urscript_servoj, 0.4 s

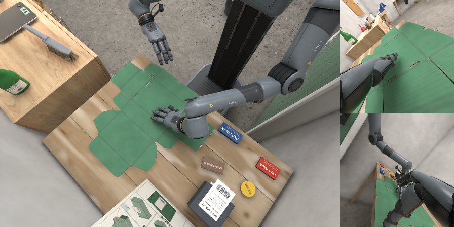R joints -21 14 6 133 76 -81 -59, 384 -156 118, 17 44 -88, 33 82 47, 96, tips 17 -13 122, 29 106 123, 6 107 125, -18 107 121. L joints 28 19 -30 80 57 -72 -55, 563 71 -8, 1 5 -100, -12 99 5, 31, tips 58 -103 74, 34 -144 95, 6 -157 96, -22 -145 96. Torso joints 708. Base. Camera 733 212 754, -24 -24 -94, -67 75 -2
servoj([-0.3691, 0.2516, 0.0982, 2.3250, 1.3265, -1.4111, -1.0355]) # right
rq_move(0) # right
set_thumb([0.017, -0.013, 0.122]) # right
set_index([0.029, 0.106, 0.123]) # right
set_middle([0.006, 0.107, 0.125]) # right
set_ring([-0.018, 0.107, 0.121]) # right
servoj([0.4864, 0.3361, -0.5232, 1.3915, 1.0008, -1.2641, -0.9542]) # left
rq_move(172) # left
set_thumb([0.058, -0.103, 0.074]) # left
set_index([0.034, -0.144, 0.095]) # left
set_middle([0.006, -0.157, 0.096]) # left
set_ring([-0.022, -0.145, 0.096]) # left
set_torso([0.708])
set_base([0.000, 0.000, 0.0000])

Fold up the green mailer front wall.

servoj([-0.3659, 0.2524, 0.0997, 2.3227, 1.3279, -1.4122, -1.0339]) # right
set_index([0.029, 0.106, 0.124]) # right
servoj([0.4481, 0.3349, -0.5632, 1.4366, 0.9564, -1.2759, -0.9158]) # left
rq_move(210) # left
set_index([0.034, -0.142, 0.098]) # left
set_middle([0.006, -0.150, 0.105]) # left
set_ring([-0.022, -0.144, 0.097]) # left
set_base([0.000, 0.000, -0.0002])
